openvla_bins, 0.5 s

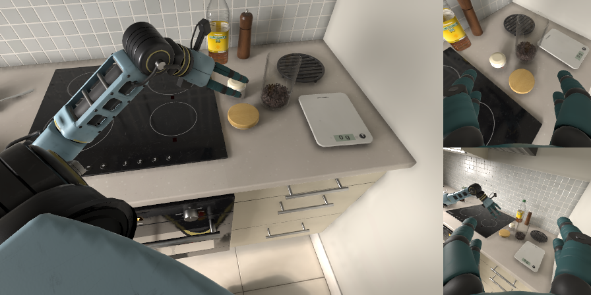R 395 -29 228, -60 -60 53, 77 -62 17, 112, tips 19 -66 131, 19 66 131, -19 66 131, -19 -66 131. L -5 -177 594, 54 -5 84, 73 52 -44, 112, tips 19 66 131, 19 -66 131, -19 -66 131, -19 66 131. Camera 1470, 0 -60 -80

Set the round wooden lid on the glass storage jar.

128 128 128 128 128 128 255 128 128 128 128 128 128 128 128 128 128 128 128 173 144 194 108 95 126 255 128 128 128 128 128 128 128 128 128 128 128 128
